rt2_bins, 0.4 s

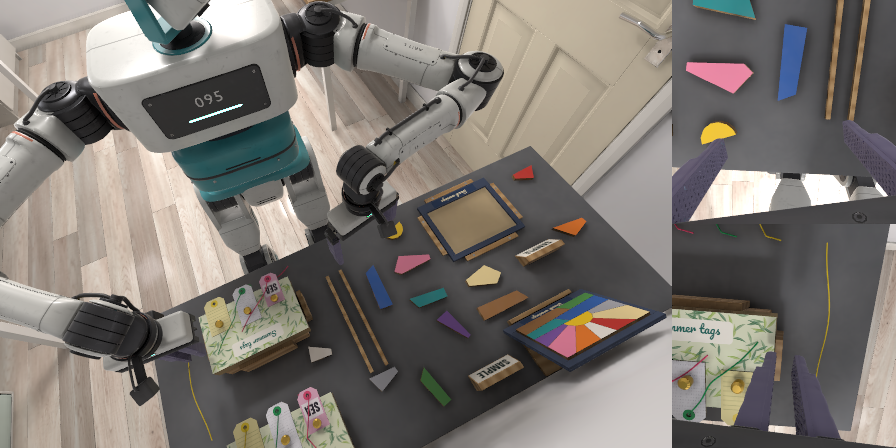R 473 -214 918, -1 1 -100, 0 -100 -1, 18. L 378 190 908, 0 0 -100, 26 -96 0, 128. Base. Camera 680 73 1598, -47 10 -88, 36 93 -9

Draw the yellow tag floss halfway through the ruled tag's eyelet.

0 157 86 90 127 128 143 215 128 128 128 128 128 128 1 128 128 128
